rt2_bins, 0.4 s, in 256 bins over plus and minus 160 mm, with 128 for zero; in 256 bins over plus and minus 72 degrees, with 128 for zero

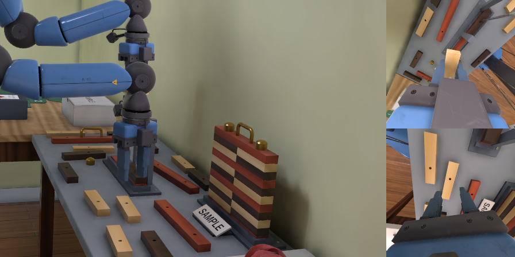R 465 -250 98, 0 0 -100, 93 38 0, 44. L 559 77 247, 4 -3 -100, -89 -45 -2, 29. Base. Camera 84 -1489 520, 38 90 -23, 93 -37 9

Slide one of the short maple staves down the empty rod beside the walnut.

0 125 111 112 128 128 92 136 126 102 130 130 126 88 253 128 128 128
